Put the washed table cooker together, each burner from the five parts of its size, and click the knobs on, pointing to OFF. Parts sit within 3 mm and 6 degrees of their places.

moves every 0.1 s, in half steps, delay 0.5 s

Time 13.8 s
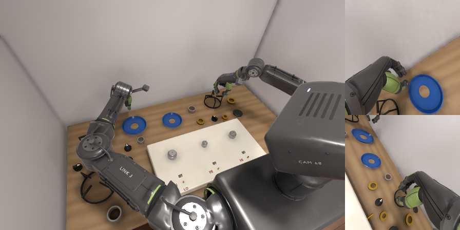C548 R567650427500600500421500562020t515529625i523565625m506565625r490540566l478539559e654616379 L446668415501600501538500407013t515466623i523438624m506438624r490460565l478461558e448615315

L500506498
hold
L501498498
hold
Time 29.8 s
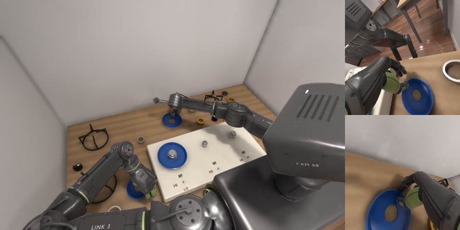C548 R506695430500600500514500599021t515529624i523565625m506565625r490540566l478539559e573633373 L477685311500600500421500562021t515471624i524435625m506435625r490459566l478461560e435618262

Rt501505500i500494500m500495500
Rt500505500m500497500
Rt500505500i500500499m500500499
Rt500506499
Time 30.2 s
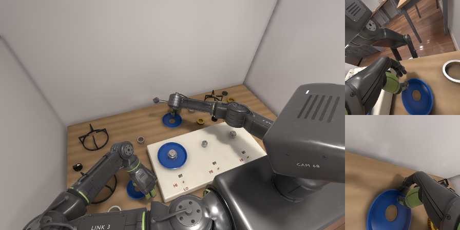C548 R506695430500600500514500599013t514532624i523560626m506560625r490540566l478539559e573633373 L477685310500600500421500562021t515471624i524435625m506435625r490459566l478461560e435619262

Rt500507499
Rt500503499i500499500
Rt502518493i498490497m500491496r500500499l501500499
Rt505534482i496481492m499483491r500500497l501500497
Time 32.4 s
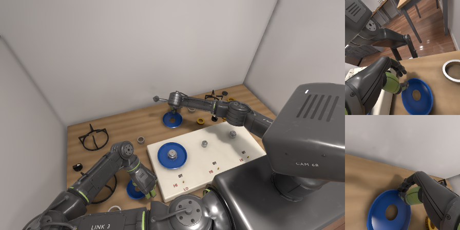C548 R506691430500600500514500599000t514544623i524554625m506555624r490541557l478541552e574632375 L477685311500600500421500562021t515471624i524435625m506435625r490459566l478461560e435619262

R569462461485466497500
R572468458485466495500
R572476456482466494500
R572480456482466494500
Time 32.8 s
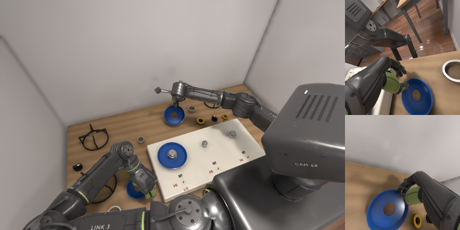C548 R509675428500600497509503600000t515542623i523554624m506553624r490542556l478542551e582625381 L477685311500600500421500562021t515471624i524435625m506435625r490459566l478461560e435619262

R574484456484464494500
R574488456484464494500m499481488e572494501
R574492456484466492500e567492498
R574494456485466489500
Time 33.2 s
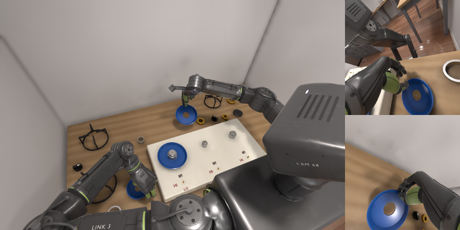C548 R523667420504599488485513598000t515542623i523554624m505553624r490543556l478542551e602623387 L477685311500600500421500562021t515471624i524435625m506435625r490459566l478461560e435619262

R573498454485466489500
R571500454487466489500
R571504454487466489500
R571510454487466489500
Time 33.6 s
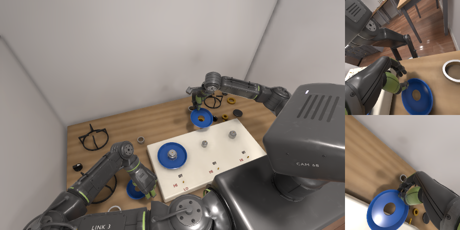C548 R539664410513597479462525589000t515542623i523554624m506553624r490543556l478542551e619623388 L477685311500600500421500562021t515471624i524435625m506435625r490459566l478461560e435619262

R568518457489470490500
R557522464494476491500
R539524474496486493500
R522520487
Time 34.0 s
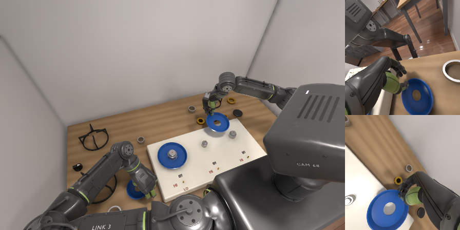C548 R555663400526593474444536574000t515542623i523554624m506553624r490543556l478542551e632622387 L477685311500600500421500562021t515471624i524435625m506435625r490459566l478461560e435619262

R509512494
R503506497
hold
hold
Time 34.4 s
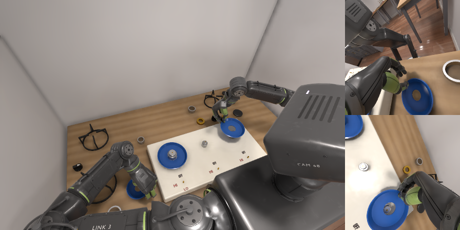C548 R569667391538589475432545558000t515542623i523554624m506553624r490543556l478542551e643623383 L477685311500600500421500562021t515471624i524435625m506435625r490459566l478461560e435619262

hold
R499500504495500503500
R497506507491500506500
R499522504493500506500
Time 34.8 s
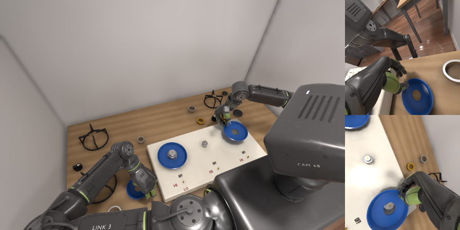C548 R572670390540588475431547556000t515542623i523554624m506553624r490543556l478542551e646625382 L477685311500600500421500562021t515471624i524435625m506435625r490459566l478461560e435619262

R502534500
R501538498
R501534498
R502524500
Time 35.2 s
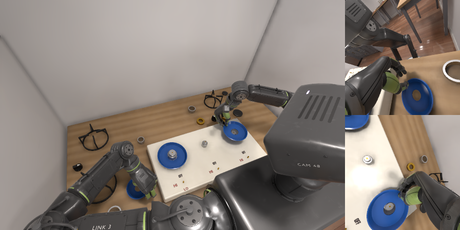C548 R571671390539588473431547555000t515542623i523554624m506553624r490543556l478542551e646625382 L477685311500600500421500562021t515471624i524435625m506435625r490459566l478461560e435619262

R502514500e500500500
hold
hold
hold
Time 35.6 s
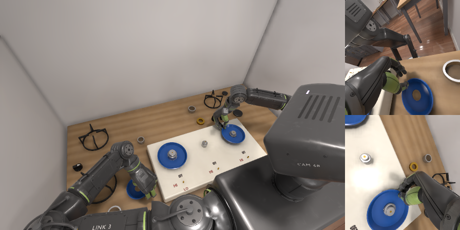C548 R571678390537588471430547554000t515542623i523554624m506553624r490543556l478542551e647628381 L477685311500600500421500562021t515471624i524435625m506435625r490459566l478461560e435619262

Rt503523489i498489495m499491495 L499512502
Rt499500500i500499500m500499500 L497526503502500501500
R501500498t500498500i500502500m500502500 L498532500
R503498497t500497500i500505500m501505500 L502532500
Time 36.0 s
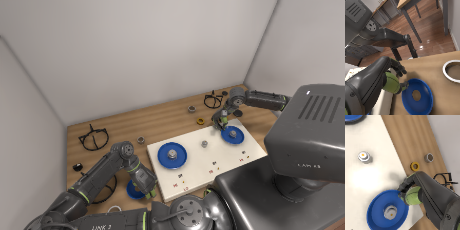C548 R571680390537588472430547554000t515542623i523553624m506553623r490543556l478542551e647629381 L477685310500600500421500562021t515471624i524435625m506435625r490459566l478461560e435619262

Rt500498499i500505500m500505500 L502524500
Rm500503500 L502512500
Ri500504501
hold
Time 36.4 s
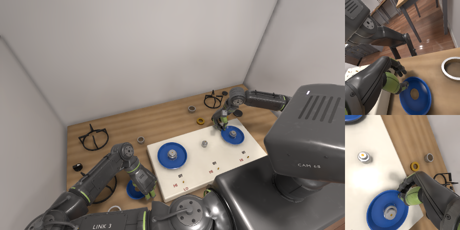C548 R571680391537589472430547554000t514540624i524553624m505553623r490543556l478542551e647629381 L476688311500600500421500562021t515471624i524435625m506435625r490459566l478461560e435620263

Ri500504501 Lt500495500i500505500m500504500
Rm500501501
L501500498i500505500m500504500
Ri501504502m500501501 Lt500496500i500505500m500505500
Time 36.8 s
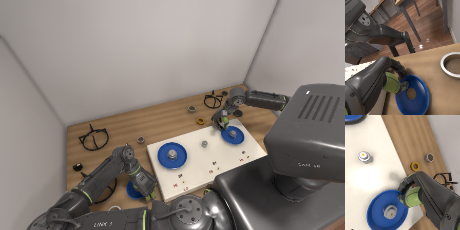C548 R571680390537588471430547554004t514537623i523556624m506557623r490543556l478542551e647629381 L476694311500600501421499562021t515471624i524435625m506435625r490459566l478461560e435621264

Lt500496500i500505500
Ri501505501m500501500 Lt500495500i500505500m500505500
Ri501505501 Lt500495500i500501500m500501500
Rm500500499 L502500500t500495500
Lt500494500m500499500
